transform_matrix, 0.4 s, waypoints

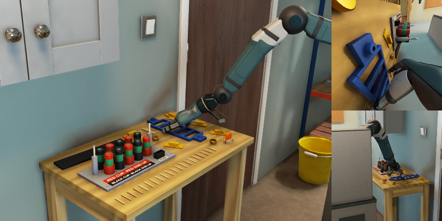R 446 -602 16, -15 -69 -71, 98 -22 0, 70, tips 15 -11 123, 15 104 124, 6 43 74. Base. Camera 1540 309 628, -70 -62 -35, -67 74 2
matrix: 0.155 0.976 -0.153 0.446 0.691 -0.218 -0.689 -0.602 -0.706 0.001 -0.709 0.016; gripper: 0.070; thumb: 0.015 -0.011 0.123; index: 0.015 0.104 0.124; middle: 0.006 0.043 0.074
base: 0.000 0.000 0.000

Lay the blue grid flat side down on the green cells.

matrix: 0.155 0.976 -0.153 0.445 0.692 -0.218 -0.689 -0.601 -0.705 0.000 -0.709 0.012; gripper: 0.068; thumb: 0.015 -0.009 0.124; index: 0.015 0.100 0.124
base: 0.000 0.000 -0.001
